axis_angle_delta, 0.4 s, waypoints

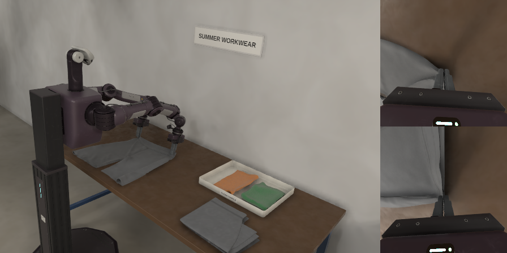R 603 -187 834, -24 0 -97, 97 0 -24, 3. L 606 158 836, -24 0 -97, 97 -1 -24, 3. Base. Camera -770 -1480 1757, 71 60 -36, 67 -74 8

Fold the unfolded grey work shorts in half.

right position: -0.1 0.0 0.1; rotation: -0.36 -0.87 -0.35 0.4; gripper: 0.3
left position: -0.1 0.0 0.0; rotation: 0.15 -0.98 -0.10 0.6; gripper: 0.5
base: 3.3 0.0 0.0
